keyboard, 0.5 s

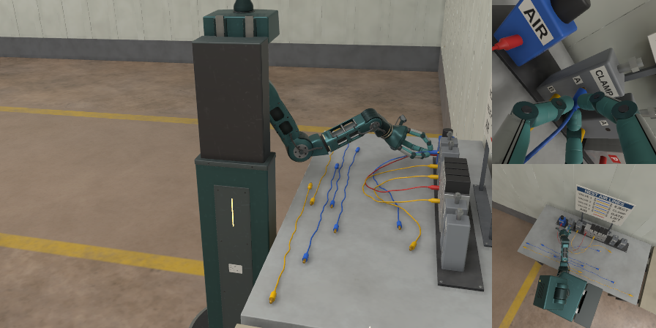R 615 772 1805, 88 40 -26, -5 -46 -89, 6, tips 0 -9 152, 12 7 152, -10 6 152. Base. Camera 874, -1 40 91, 100 4 0

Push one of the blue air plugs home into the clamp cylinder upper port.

> d13 r1 s4 z6 thumb 0 5 -4 index -6 -4 -6 middle 6 -4 -6
